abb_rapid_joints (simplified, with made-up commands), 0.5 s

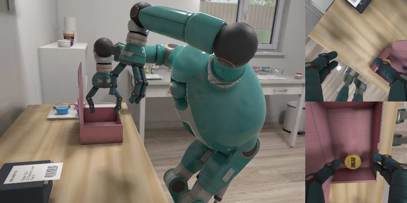R joints 116 34 -67 94 -88 97 90, 473 35 105, 1 0 -100, -100 9 0, 71, tips 0 -45 146, 12 43 146, -12 44 147. L joints 120 90 -62 126 -79 99 5, 446 264 221, 25 8 -96, 50 -86 5, 81, tips 0 50 146, 12 -49 147, -12 -49 147. Torso joints 366. Base. Camera 595 982 402, -31 -91 -27, -95 31 4
T_ROB_R: MoveAbsJ [116.0,34.5,-66.9,93.5,-88.3,97.4,89.8], v10, fine, tool0;
T_ROB_R: g_MoveTo 71.0;
T_ROB_R: Set_thumb [0.0,-44.6,145.6];
T_ROB_R: Set_index [11.5,43.4,146.3];
T_ROB_R: Set_middle [-11.5,43.6,146.7];
T_ROB_L: MoveAbsJ [119.8,90.3,-61.7,125.6,-79.0,98.8,4.9], v10, fine, tool0;
T_ROB_L: g_MoveTo 81.4;
T_ROB_L: Set_thumb [0.0,49.8,146.0];
T_ROB_L: Set_index [11.5,-48.6,146.7];
T_ROB_L: Set_middle [-11.5,-48.6,146.7];
Set_torso [365.9];
Set_base [0.0,0.0,0.0];

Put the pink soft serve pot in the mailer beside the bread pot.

T_ROB_R: MoveAbsJ [108.8,57.3,-61.3,115.0,-83.6,98.7,84.6], v300, fine, tool0;
T_ROB_R: g_MoveTo 71.7;
T_ROB_R: Set_thumb [0.0,-44.2,145.6];
T_ROB_R: Set_index [11.5,44.0,146.2];
T_ROB_R: Set_middle [-11.5,44.1,146.7];
T_ROB_L: MoveAbsJ [119.9,90.3,-61.7,125.6,-79.0,98.9,5.0], v10, fine, tool0;
T_ROB_L: g_MoveTo 81.3;
T_ROB_L: Set_thumb [0.0,50.4,146.1];
T_ROB_L: Set_index [11.5,-49.4,146.7];
T_ROB_L: Set_middle [-11.5,-49.4,146.7];
Set_base [-0.1,0.1,0.0];
